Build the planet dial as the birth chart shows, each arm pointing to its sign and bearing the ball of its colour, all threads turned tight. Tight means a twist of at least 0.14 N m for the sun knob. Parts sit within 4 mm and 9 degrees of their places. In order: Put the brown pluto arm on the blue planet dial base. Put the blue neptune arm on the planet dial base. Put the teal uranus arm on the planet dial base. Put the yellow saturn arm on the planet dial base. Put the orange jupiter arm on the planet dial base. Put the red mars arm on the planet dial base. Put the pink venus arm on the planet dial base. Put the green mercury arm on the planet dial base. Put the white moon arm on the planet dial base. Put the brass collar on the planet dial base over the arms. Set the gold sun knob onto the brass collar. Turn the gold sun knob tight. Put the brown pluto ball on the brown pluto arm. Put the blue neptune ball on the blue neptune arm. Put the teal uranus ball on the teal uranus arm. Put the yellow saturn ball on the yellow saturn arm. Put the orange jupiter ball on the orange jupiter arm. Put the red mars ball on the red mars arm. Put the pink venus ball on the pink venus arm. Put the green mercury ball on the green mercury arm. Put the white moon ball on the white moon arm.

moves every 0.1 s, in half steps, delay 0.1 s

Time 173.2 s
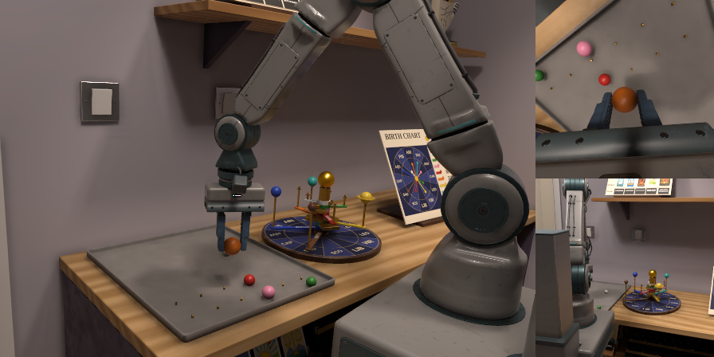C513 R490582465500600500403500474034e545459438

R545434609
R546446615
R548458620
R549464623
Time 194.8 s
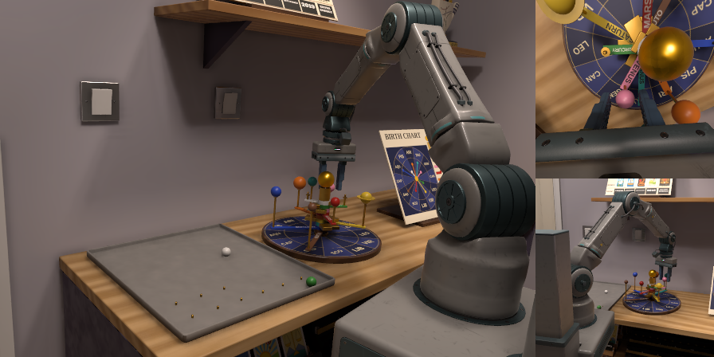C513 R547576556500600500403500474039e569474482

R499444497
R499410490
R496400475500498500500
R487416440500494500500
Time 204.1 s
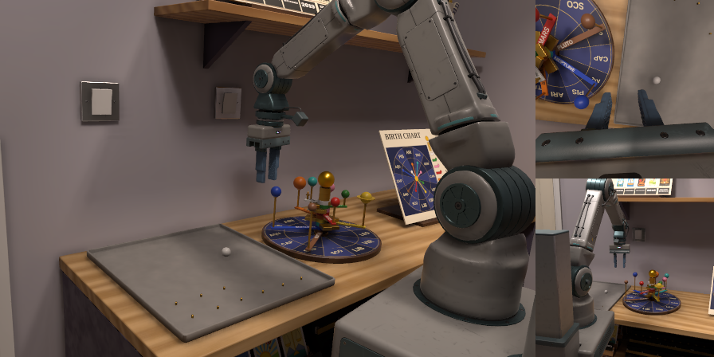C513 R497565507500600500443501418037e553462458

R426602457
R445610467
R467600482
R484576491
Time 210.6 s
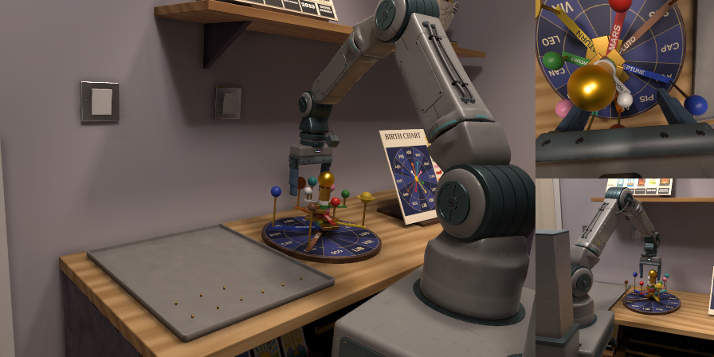C513 R531577542500600500418500442090e564470475

R500444500
R503410499
R514396496
R543406480
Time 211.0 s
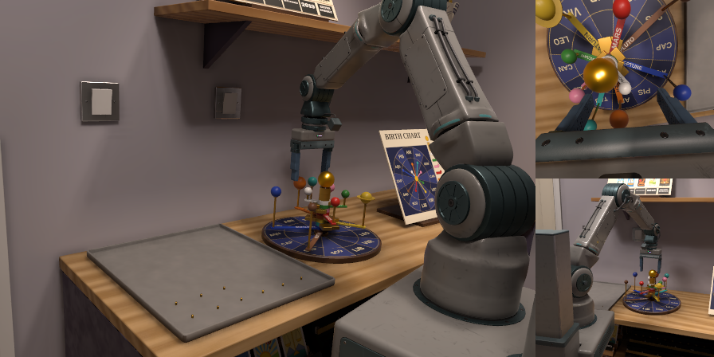C513 R531561542500600500418500442090e567465470

R575432459
R589462435
R585482417
R575494402
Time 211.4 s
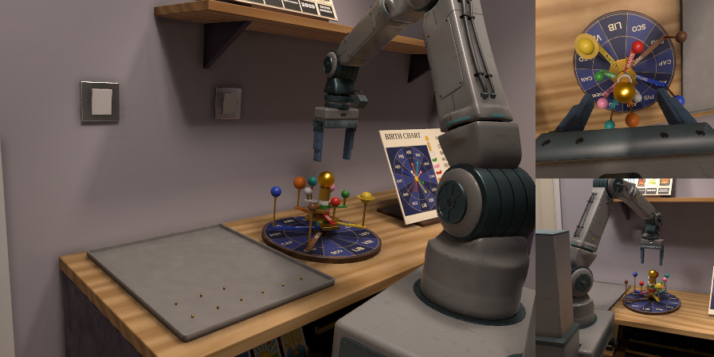C513 R548551530500600500418500442090e575455455

R567496395
R557492390
R545482394
R514458442
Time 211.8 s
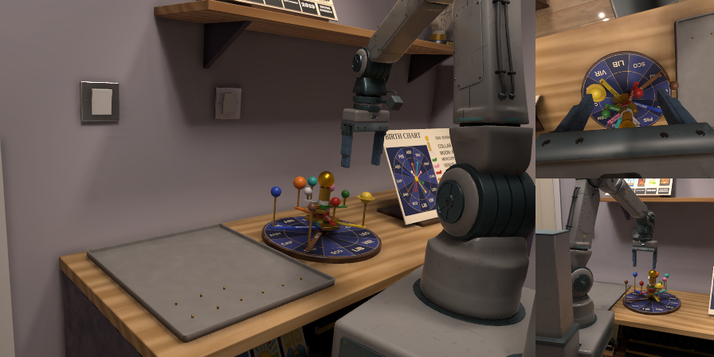C513 R560549509500600501418500442090e582448433

R486440501
R464440560
R460454588
R466472586
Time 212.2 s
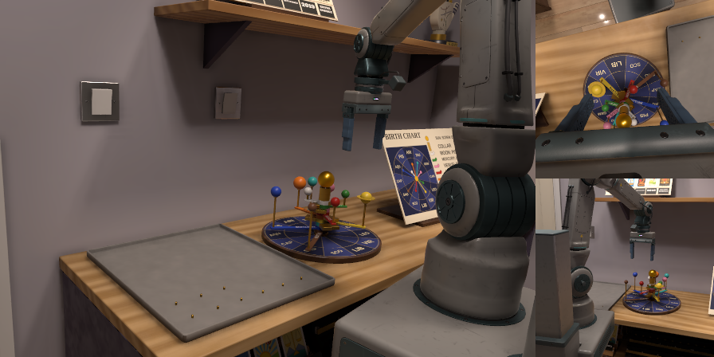C513 R555537516500600500418500442090e581449437

R478488565
R488496534
R496498511
hold
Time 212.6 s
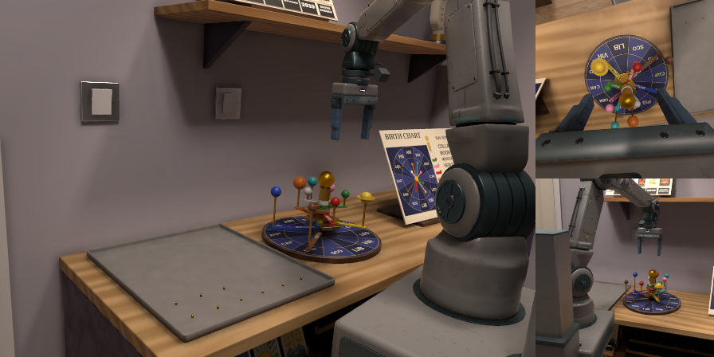C513 R552536525500600500418500442090e578451445

hold
hold
hold
hold
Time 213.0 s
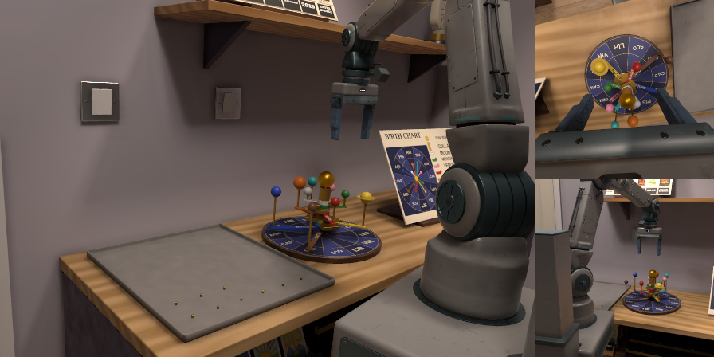C513 R552536525500600500418500442090e579451444

hold
hold
hold
hold
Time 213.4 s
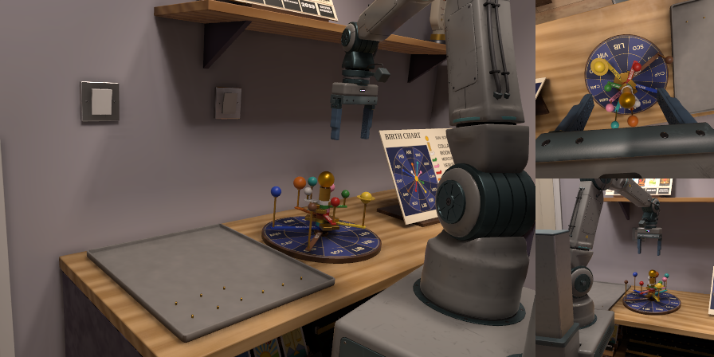C513 R552536525500600500418500442090e579451444

done
